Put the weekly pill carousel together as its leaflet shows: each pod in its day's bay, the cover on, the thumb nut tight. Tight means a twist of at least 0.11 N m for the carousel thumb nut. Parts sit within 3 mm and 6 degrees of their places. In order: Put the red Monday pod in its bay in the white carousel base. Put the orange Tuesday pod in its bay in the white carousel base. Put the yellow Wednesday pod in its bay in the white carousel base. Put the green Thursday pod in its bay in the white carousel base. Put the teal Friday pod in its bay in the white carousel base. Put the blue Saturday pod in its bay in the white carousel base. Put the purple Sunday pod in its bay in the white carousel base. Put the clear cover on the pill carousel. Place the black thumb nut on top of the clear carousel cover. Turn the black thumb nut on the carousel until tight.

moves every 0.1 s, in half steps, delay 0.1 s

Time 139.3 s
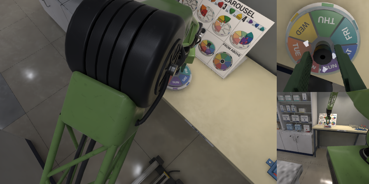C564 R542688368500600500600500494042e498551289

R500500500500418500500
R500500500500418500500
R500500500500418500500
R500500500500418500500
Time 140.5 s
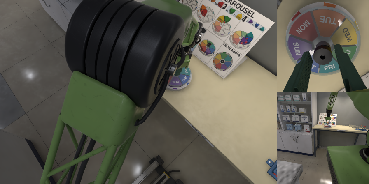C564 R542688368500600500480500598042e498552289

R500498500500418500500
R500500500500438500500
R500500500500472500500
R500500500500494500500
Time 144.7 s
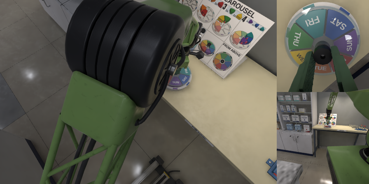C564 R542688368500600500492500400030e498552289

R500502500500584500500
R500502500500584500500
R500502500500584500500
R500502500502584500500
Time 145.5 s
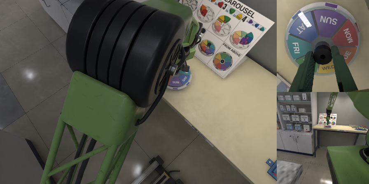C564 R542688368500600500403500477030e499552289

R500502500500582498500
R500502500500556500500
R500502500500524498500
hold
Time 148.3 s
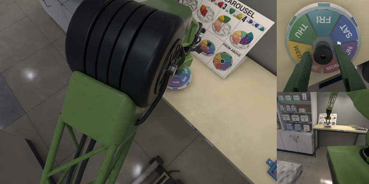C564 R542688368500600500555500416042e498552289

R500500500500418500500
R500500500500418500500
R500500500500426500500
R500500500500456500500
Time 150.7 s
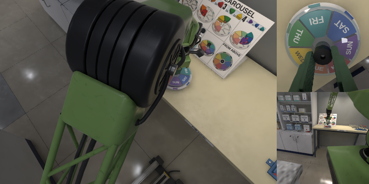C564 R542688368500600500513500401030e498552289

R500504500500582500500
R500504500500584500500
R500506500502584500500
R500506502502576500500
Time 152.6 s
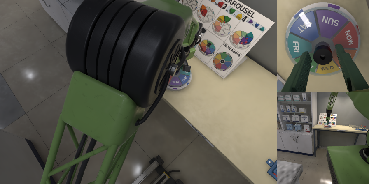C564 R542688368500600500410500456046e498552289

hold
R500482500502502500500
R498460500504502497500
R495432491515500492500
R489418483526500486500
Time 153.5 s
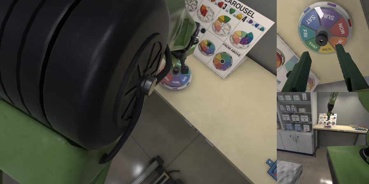C564 R539668364513596525411522460046e489531271

R486444474537500478500
R488456475536500481500
R489484483526500486500
R492506487517500489500
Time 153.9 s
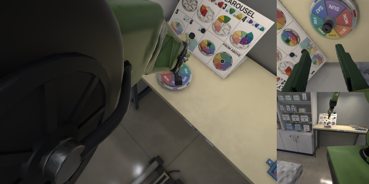C564 R535655357528581552417548471046e481518257

R497512494509500495500
R499504496504500497500
hold
hold
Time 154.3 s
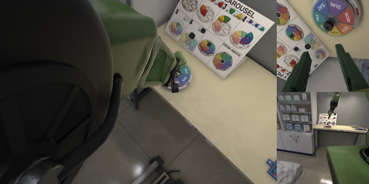C564 R535656356531576556419552474046e481518257

hold
hold
hold
hold
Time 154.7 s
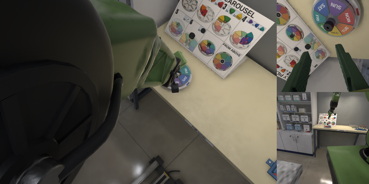C564 R535657356531577556419552474046e481518257

hold
hold
hold
hold
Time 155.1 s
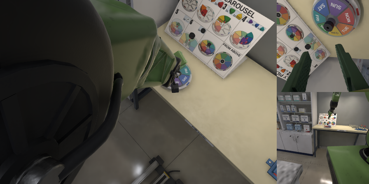C564 R535657356531577556419552474046e481518257

done
